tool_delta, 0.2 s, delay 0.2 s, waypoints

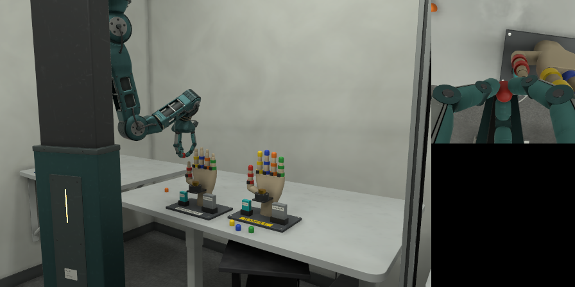R -139 244 1462, -2 100 1, 49 2 -87, 13, tips 0 -13 152, 13 8 152, -14 8 152. Base. Camera 459, 0 14 99, 100 0 0

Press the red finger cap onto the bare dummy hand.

R517519494498501504487t500510495i487492493m514493493 B500500500
